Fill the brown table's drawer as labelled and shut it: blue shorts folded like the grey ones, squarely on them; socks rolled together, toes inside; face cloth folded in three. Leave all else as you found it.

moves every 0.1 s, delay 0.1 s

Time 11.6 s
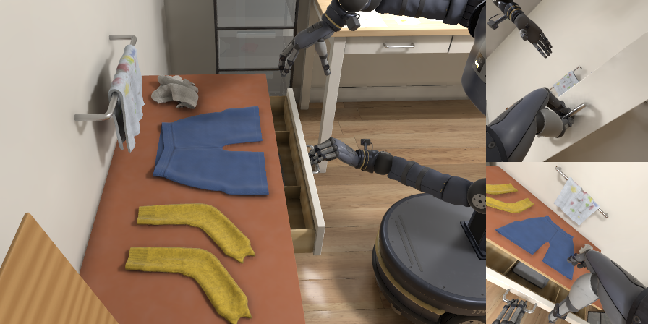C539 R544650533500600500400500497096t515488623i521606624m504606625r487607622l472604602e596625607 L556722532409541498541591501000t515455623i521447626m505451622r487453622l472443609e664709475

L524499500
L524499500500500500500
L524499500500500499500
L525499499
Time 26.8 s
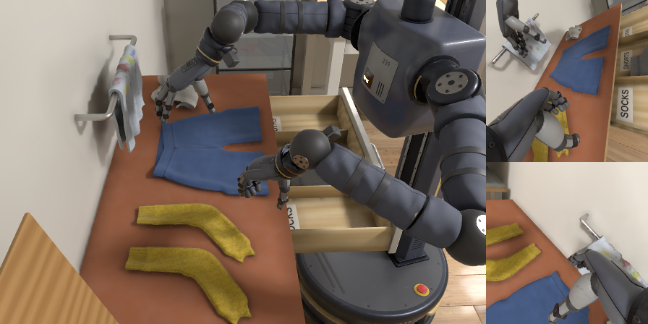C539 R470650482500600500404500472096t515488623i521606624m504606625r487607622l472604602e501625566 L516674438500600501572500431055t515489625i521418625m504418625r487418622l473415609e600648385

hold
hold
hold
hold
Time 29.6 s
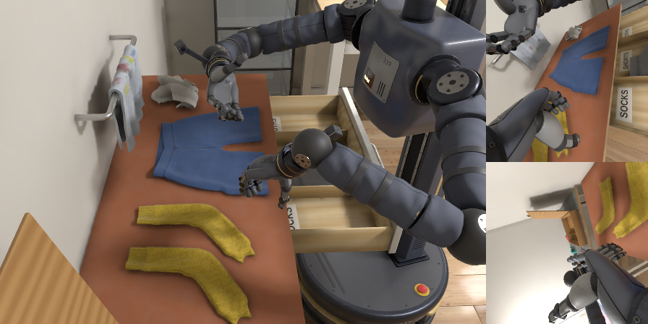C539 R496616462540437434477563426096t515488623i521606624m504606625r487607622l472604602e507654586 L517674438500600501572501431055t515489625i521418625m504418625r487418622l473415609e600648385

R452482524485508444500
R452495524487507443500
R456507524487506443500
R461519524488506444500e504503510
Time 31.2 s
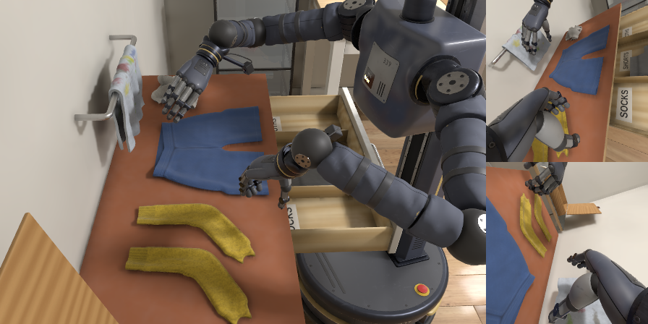C539 R464659499446583485493477403096t515488623i521606624m504606625r487607622l472604602e510652601 L517674438500600501572501431055t515489625i521418625m504418625r487418622l473415609e600648385

R525512514503508475500e500494503
R523508513504507478500
R520506512504505481500
R517504510504504485500
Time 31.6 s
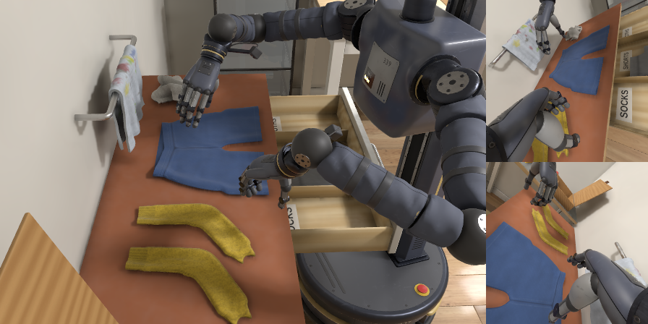C539 R476665506480598494475489404096t515488623i521606624m504606625r487607622l472604602e510649603 L517674438500600501572501431055t515489625i521418625m504418625r487418622l473415609e600648385

R513502507503504489500
R509501505502503492500
R506501503501501495500
hold
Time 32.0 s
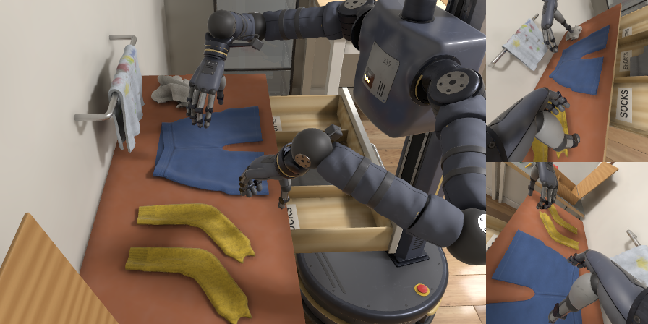C539 R483666509498600499468499405096t515488623i521606624m504606625r487607622l472604602e510649604 L517674438500600501572501431055t515489625i521418625m504418625r487418622l473415609e600648385

hold
hold
R496500497t500506501i500494501m500493500r500493500l500495503 L500500503500501500500t500495500i500505500m500505500r500505500l500504500
R490500494t500512501i500488501m500488500r500488500l500491505 L499500508500503500500
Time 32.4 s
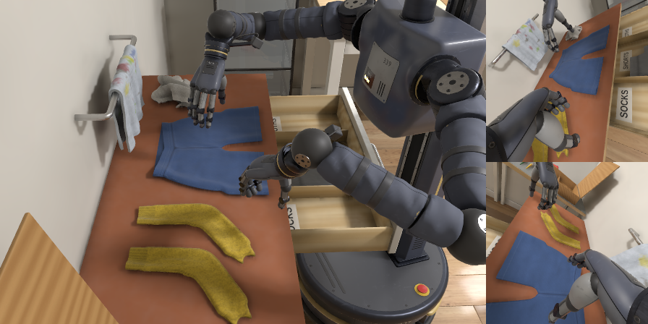C539 R483667509500600500468500405096t515489623i521604625m504605625r488605622l472604603e510649603 L517674439500600501572501431054t515488625i521419625m504419625r487419622l473416610e600648385

R483501489500498500500t500511501i500487501m500488500r500488500 L497501514500506500500t500495500i500505500m500505500r500505500
R477502485t500513500i500488500m500488500r500488500l501490504 L496502518500507500500t500499500i500501500m499500500l500503500
R474504483500498500500t500512500i500489500m500488500r500488500l501490503 L496503520500508500500t500491499i500505500m500502500l500503500
R474505482500497500500t500512500i500489500m500488500r500488500l501491502 L496503520500509500500t500498500i500501500m500501500l500502500
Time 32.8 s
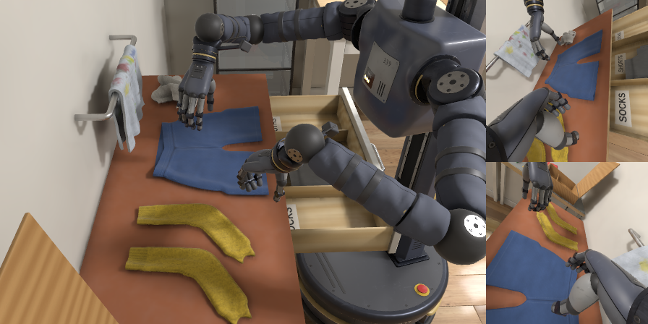C539 R474667503500600500471500404068t515505624i521588626m504589625r488589622l473591608e507648595 L515675446500600501565500424044t515483625i521424625m504423625r487424622l473421609e594650387

R476506483500497500500t500511500i500490500m500488500r500489500l500493501 L497504519500509500500t500492499i500505500m500503500
R477507484500497501500t500511500i500496500m500498500r500495500l500495500 L497506519500509500500t500502500i500499500m500501500
R479508485500498501500t500501500i500498500m500498500r500498500 L498507518500509500500
R481509486500498501500t500502500i500497500m500498500r500498500l500496500 L498507517500509500500m500499500
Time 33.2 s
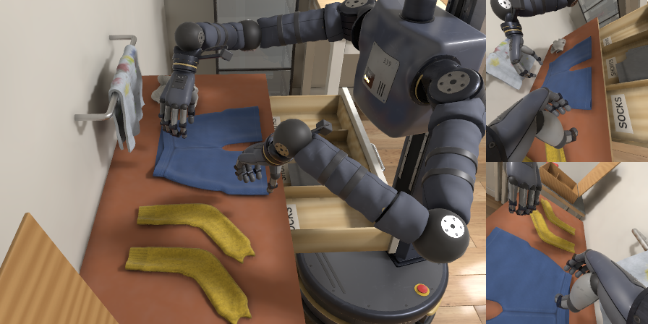C539 R465670497500600500475500403049t515516624i521579626m504580625r488580622l473583609e505648587 L514677453500600500555500416038t515479624i521426625m504425625r487424622l473422609e589652390

R482510487500497500500t501516497i500489498m500492499 L498507516500509500500
R483511487500497500500t500501500i500498500m500497500 L498508515500509500500t500501500
R484511487500498501500 L499509514500509501500
R486512488500498501500i500505501 L499510514500509501500
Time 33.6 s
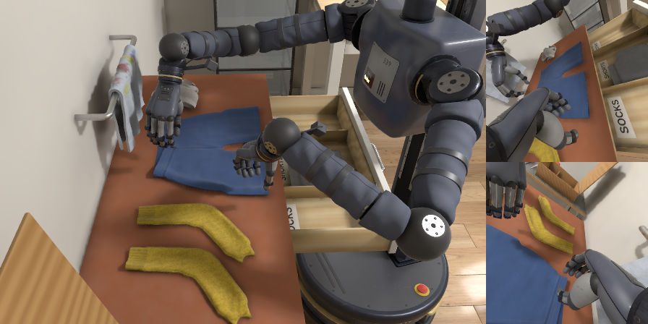C539 R456675490500600500479500402040t515520624i521575625m504576625r488578622l473580609e504648575 L513681460500600500541500409042t515481624i521425625m504425625r487424622l473422609e582656394

R488513489500498500500m500501500 L500510513500508500500
R489515490500498500500 L500511512500506500500
R491519491 L499512511500503500500
R493521493 L500513509
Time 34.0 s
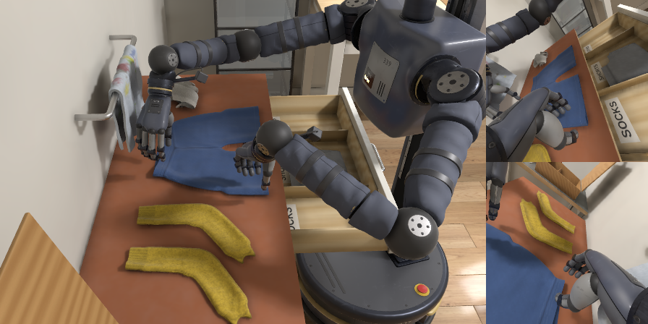C539 R452681486501600501481501402046t515516624i521577626m504577625r488578622l473580609e504648569 L513685465500600500533500406042t515481624i521425625m504425625r487424622l473422609e579658396

R495517495 L501511506
R497511497 L501508504
R499505499
hold
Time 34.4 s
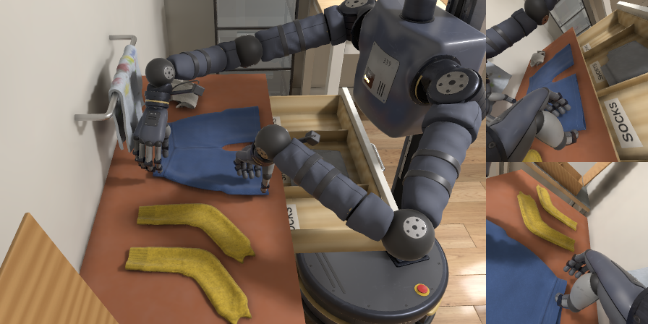C539 R450688484501600501481501402046t515516624i521577626m504577625r488578622l473580609e504650565 L513690468500600500533500406042t515481624i521425625m504425625r487424622l473422609e579660397

R500500500
hold
L500500500
R500504500e500499502 L499503499
R500508500 L499506499
R500510500 L499508499
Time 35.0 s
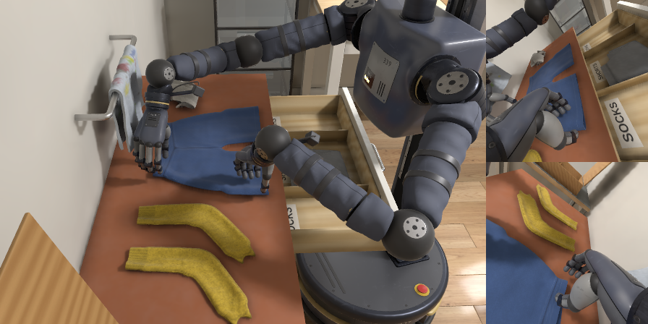C539 R450689484500600501481501402046t515516624i521577626m504577625r488578622l473580609e504650565 L513690467500600500533500406042t515481624i521425625m504425625r487424622l473422609e579661398

R501511500 L498508498
R500510500 L498507498
R500509500499500501500 L499506499
L499504499
